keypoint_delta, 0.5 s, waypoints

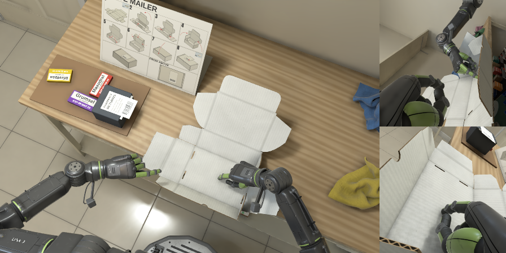R 167 1246 277, 1 100 -5, -85 3 53, 0, tips 33 78 95, 29 111 121, 5 40 64, -10 38 58, -22 38 54. L -154 1171 322, 62 67 41, -78 59 21, 0, tips 32 -78 95, 29 -109 122, 5 -40 64, -10 -37 59, -22 -37 55. Base. Camera 2058, 0 93 37, 100 0 0

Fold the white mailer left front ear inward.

R497506501505499495506501495i498498501m500500500r500500501l500500500 L476551444477525482478525491t500500501i500501500m500500500r500500500l500500500 B500500500
